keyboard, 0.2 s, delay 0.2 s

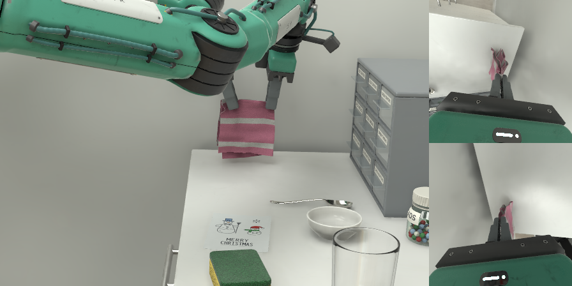R 118 312 1371, -10 95 29, 2 29 -96, 4. L 41 313 1366, 30 91 28, 0 -29 96, 3. Camera 440, 1 28 96, 100 -2 0

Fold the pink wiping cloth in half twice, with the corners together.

R> f6 s3 i1 L> f5 s3 i1 x3
